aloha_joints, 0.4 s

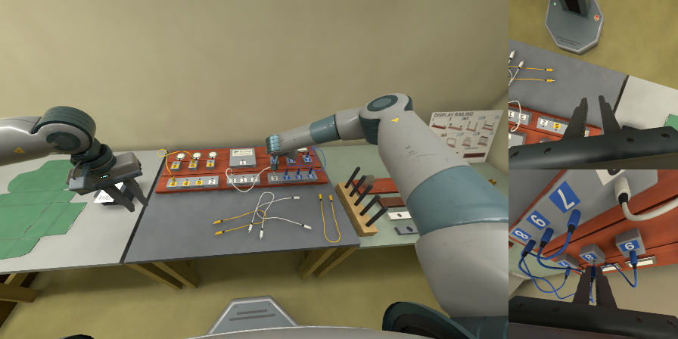R joints 91 20 -125 84 -132 75 -56, 787 -247 92, 55 -46 -69, 65 76 0, 11. L joints 102 66 -99 134 -85 88 -88, 435 321 242, 0 0 -100, -42 91 0, 26. Torso joints 756. Base. Camera 136 -5 682, 68 -5 -73, -8 -100 0
[1.782, 1.155, -1.722, 2.340, -1.488, 1.540, -1.531, 0.20, 1.593, 0.347, -2.187, 1.471, -2.298, 1.302, -0.981, 0.08, 0.756, 0.000, 0.000, 0.000]

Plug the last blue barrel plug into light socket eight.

[1.782, 1.155, -1.722, 2.340, -1.488, 1.540, -1.531, 0.20, 1.575, 0.345, -2.189, 1.454, -2.308, 1.285, -0.976, 0.00, 0.756, 0.000, 0.000, 0.000]
